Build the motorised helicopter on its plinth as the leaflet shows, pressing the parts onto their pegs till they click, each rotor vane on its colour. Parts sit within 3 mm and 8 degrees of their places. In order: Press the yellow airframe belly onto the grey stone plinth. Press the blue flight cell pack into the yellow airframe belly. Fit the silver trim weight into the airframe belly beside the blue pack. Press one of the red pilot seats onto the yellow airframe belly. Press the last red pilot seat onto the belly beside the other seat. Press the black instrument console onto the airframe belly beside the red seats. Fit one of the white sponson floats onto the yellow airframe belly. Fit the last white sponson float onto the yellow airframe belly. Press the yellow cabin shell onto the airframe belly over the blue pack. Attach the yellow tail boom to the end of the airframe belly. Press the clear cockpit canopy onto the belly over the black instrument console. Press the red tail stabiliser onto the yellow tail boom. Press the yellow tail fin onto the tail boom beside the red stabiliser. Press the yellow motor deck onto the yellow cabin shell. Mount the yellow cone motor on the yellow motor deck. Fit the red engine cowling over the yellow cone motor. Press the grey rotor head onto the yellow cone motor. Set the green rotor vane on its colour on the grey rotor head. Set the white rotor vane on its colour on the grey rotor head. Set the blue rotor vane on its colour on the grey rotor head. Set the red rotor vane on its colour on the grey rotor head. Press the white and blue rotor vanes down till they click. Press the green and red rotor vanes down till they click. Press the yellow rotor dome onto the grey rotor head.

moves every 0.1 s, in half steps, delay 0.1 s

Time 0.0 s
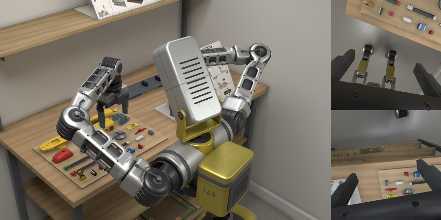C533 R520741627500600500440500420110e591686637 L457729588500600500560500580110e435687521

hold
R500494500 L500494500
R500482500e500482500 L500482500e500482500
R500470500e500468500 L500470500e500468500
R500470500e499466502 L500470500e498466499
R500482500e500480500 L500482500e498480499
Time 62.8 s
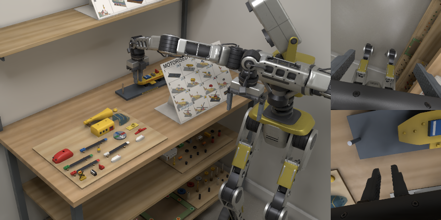C533 R468778746499600501570500572021e507699692 L575723593500600500418500557110e644681574

R467508382500494500500
R473508382500494500500
R479508382
R485506382498496500500
R489506380500494500500
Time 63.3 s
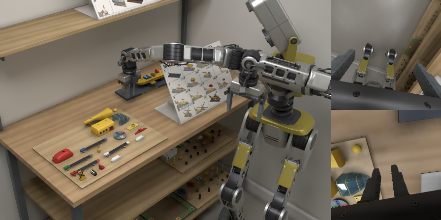C533 R460780711499600500566500575021e513700668 L575723593500600500418500557110e644681574

R493508380500494498500
R499508380500494500500
R505508382498494500500
R511508380498494500500
R515506380500494500500
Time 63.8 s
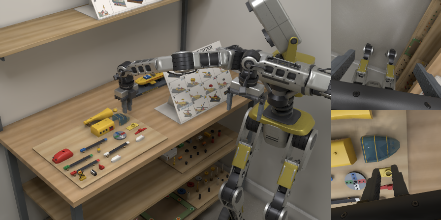C533 R460783679500600500562500578021e522702651 L575723593500600500418500557110e644681574

R519506378500494500500
R525508378500494500500
R531508378500494500500
R537508378500494500500
R541508378498494500500
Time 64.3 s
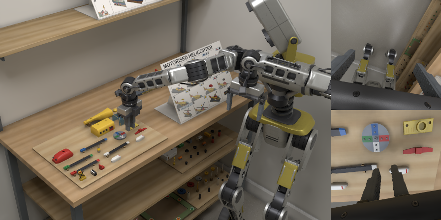C533 R468784646499600501558500582021e535704638 L575723593500600500418500557110e644681574

R545508378498494500500
R549506382500494500500
R547506398
R541510416500496500500
R531520440
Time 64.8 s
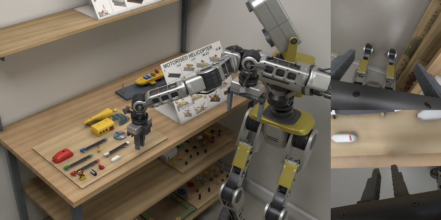C533 R480787618499600501554500584021e547708630 L575723593500600500418500557110e644681574

R520528460
R510520480
hold
hold
hold
hold
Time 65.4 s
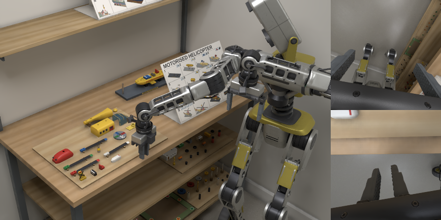C533 R482790612500600500553500585021e549711629 L575723593500600500418500557110e644681574

hold
R498500500
hold
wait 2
B500500494
B500500479
